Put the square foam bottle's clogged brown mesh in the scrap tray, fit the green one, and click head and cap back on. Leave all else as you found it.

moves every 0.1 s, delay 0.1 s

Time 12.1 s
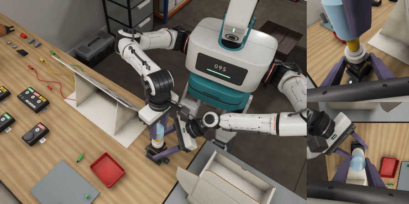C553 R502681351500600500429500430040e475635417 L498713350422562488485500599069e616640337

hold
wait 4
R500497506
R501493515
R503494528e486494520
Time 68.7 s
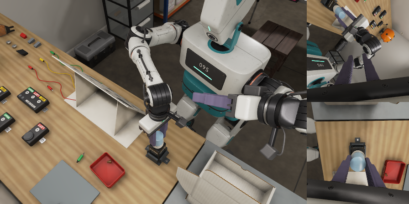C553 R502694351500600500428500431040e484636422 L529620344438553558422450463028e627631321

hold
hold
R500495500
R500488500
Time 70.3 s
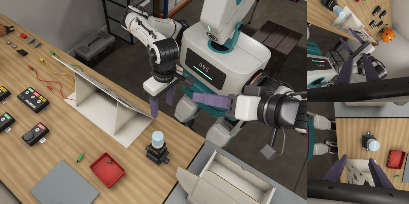C553 R506669368500600499429499430065e481623435 L529620344438553558422450463028e627631321

hold
hold
hold
hold
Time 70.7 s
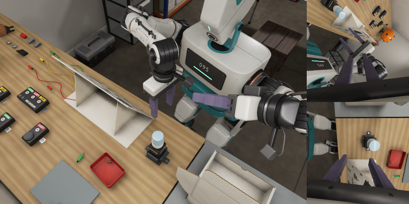C553 R506669368500600500429500430065e481623435 L529620344438553558422450463028e627631321

hold
hold
hold
hold
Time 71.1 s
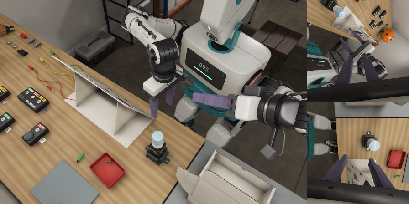C553 R506669368500600500429500430065e481623435 L529620344438553558422450463028e627631321

done
